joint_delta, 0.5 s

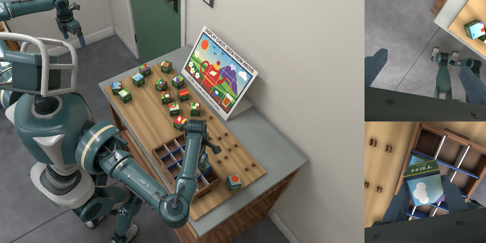R joints 100 99 -97 125 -97 93 102, 312 -448 955, 5 -11 -99, -97 -23 -3, 47. L joints -19 129 24 101 126 -83 24, 413 358 1104, 0 0 -100, 0 -100 0, 110. Torso joints 378. Base. Camera -204 -731 2011, 48 35 -81, 59 -81 0

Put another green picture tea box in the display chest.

R530535456438465481734496 L499499499502498503501500 T502 B500500500
